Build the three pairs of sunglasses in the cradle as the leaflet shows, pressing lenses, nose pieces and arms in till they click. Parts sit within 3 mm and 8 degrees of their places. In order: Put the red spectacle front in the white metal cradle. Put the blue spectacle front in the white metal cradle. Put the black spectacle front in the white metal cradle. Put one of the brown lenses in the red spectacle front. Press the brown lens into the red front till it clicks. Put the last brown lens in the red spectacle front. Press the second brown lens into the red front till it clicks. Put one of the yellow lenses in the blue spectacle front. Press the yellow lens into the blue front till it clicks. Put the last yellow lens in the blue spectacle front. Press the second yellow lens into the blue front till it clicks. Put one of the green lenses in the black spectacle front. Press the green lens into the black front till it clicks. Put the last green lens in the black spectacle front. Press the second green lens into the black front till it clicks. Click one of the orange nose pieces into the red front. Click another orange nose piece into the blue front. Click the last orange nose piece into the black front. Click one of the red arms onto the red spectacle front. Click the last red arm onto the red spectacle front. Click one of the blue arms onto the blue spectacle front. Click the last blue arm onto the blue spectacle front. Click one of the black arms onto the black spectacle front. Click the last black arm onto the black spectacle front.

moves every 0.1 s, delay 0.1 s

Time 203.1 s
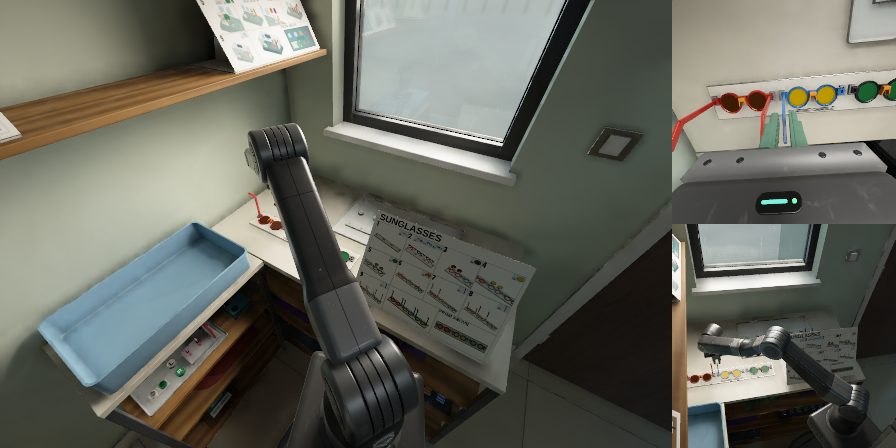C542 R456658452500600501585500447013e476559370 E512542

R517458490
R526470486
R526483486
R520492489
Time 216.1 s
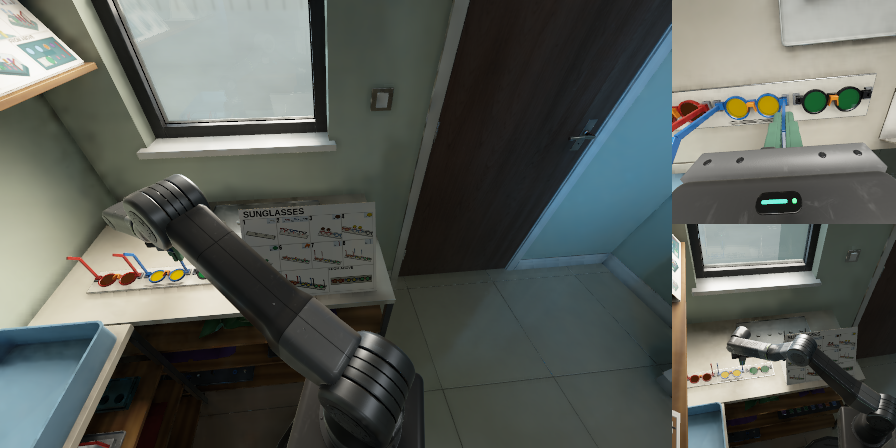C542 R373672398500600499600500509004e433571340 E512542

hold
hold
R501503500
R501505500
R501508499
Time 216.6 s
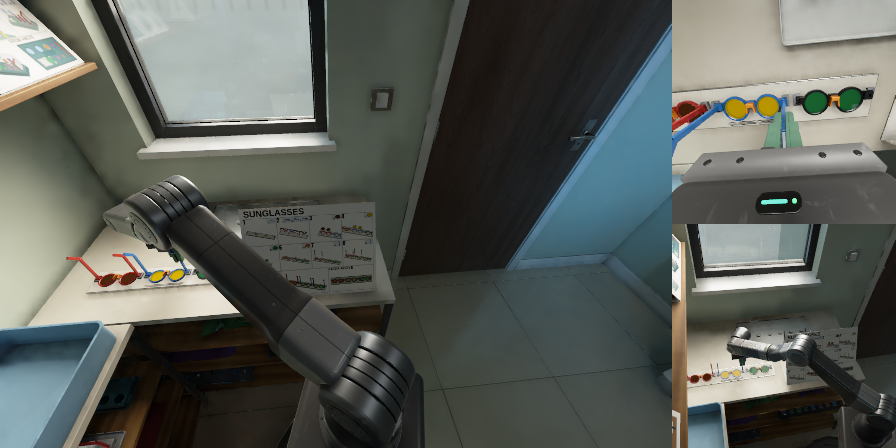C542 R373672398500600499600500509004e432572340 E512542

R501510499
hold
hold
R501504499
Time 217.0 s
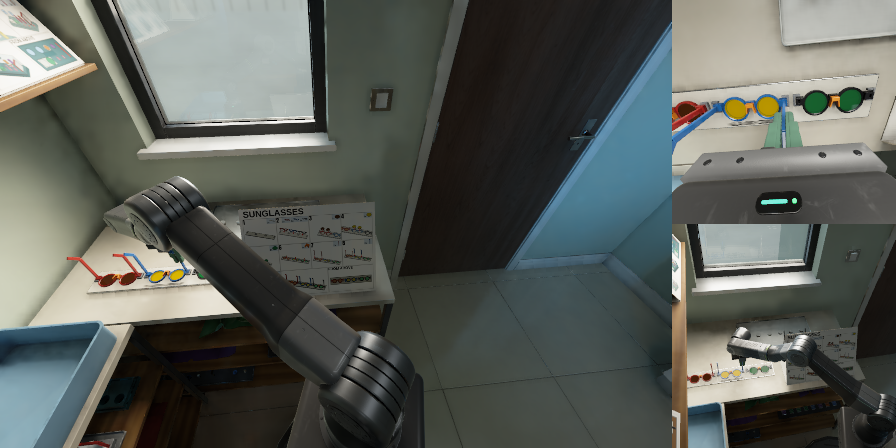C542 R372673398500600500600500509004e432573341 E512542

R501500499500500500510
R501499499500500500509
hold
hold
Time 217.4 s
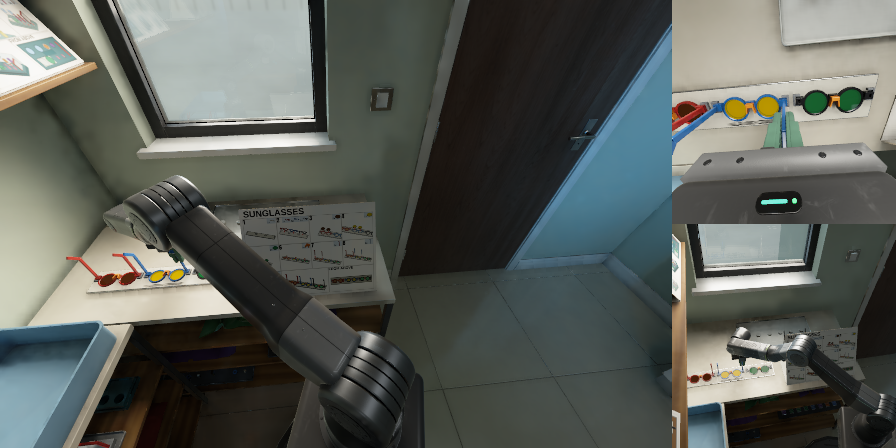C542 R373673397500600500600500509014e433572340 E512542

hold
hold
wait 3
R501486500
R501471500
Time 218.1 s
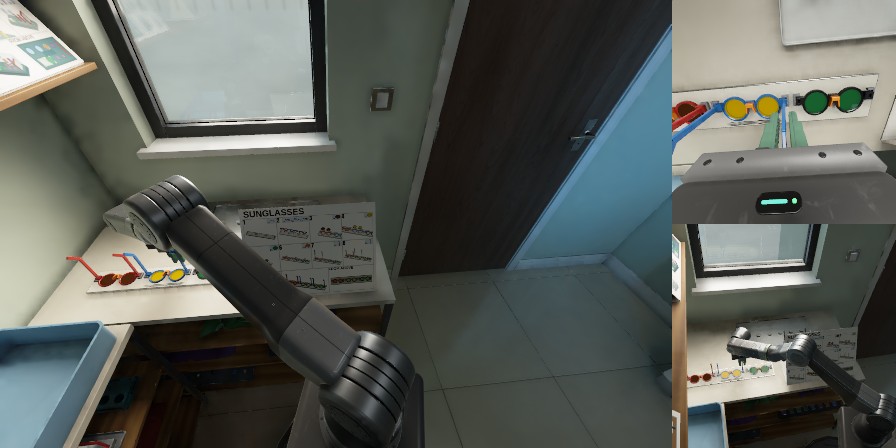C542 R373672397500600499600500509013e433572340 E512542

R501455499
R501446499
R506446502500499500500
R513454507500495500500
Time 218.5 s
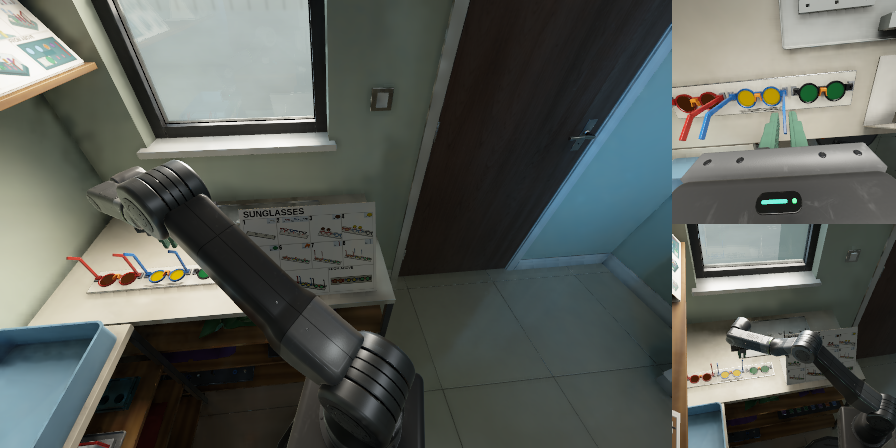C542 R373652398500600500600500510013e436563338 E512542

R522470513500481500500
R530486518500465500503
R534497519501456500500
R534501520501454500500
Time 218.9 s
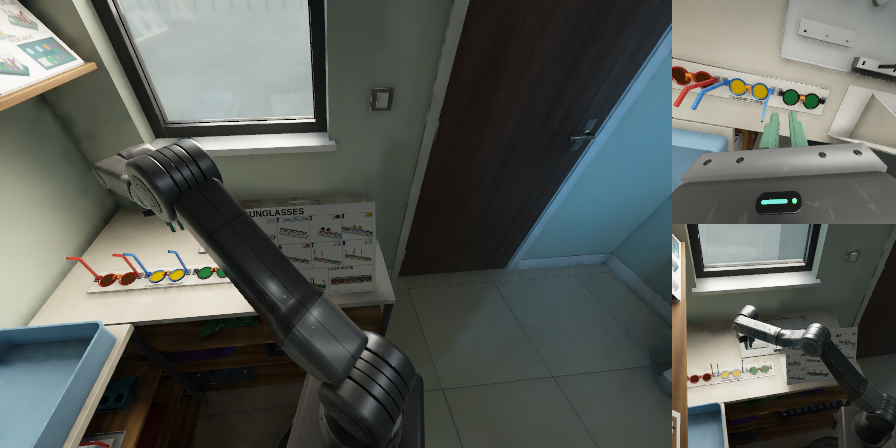C542 R383642404500600500589500545013e443555339 E512542

R532502518501453500500
R530503517500453500500
R529501516500453500500
R528502516501452501500
